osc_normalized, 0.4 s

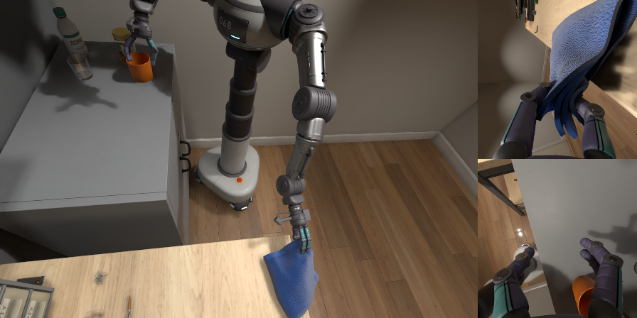R 341 -144 1069, 43 20 -88, 54 -84 7, 53, tips 0 -33 96, 8 31 97, -8 32 97. L 414 513 858, 60 71 -38, -16 -35 -92, 3, tips 0 11 97, 8 -3 97, -8 -3 97. Camera 676 415 1480, -50 -28 -82, -61 79 10

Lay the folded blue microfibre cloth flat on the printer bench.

[0.000, 0.000, 0.000, 0.000, 0.000, 0.000, -0.28, 0.000, 0.000, 0.000, 0.000, 0.000, 0.000, 0.000, 0.000, 0.000, -0.002, -0.025, -0.020, 0.011, -0.018, 0.009, 1.00, 0.000, 0.000, 0.000, 0.000, 0.000, 0.000, 0.000, 0.000, 0.000]
